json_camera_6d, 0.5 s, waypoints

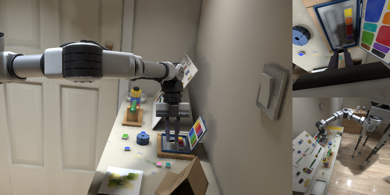R 88 138 921, -1 100 -1, 100 1 0, 18. Base. Camera 464, 9 -95 -31
{"arm": {"position": [0.088, 0.138, 0.921], "rotation": [0.002, 0.007, 1.000, 1.000, 0.007, -0.002], "gripper": 0.018}, "base": [0.000, 0.000, 0.000]}

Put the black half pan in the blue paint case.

{"arm": {"position": [0.126, 0.153, 0.926], "rotation": [0.037, 0.013, 0.999, 0.999, -0.009, -0.037], "gripper": 0.000}, "base": [0.000, 0.000, 0.000]}
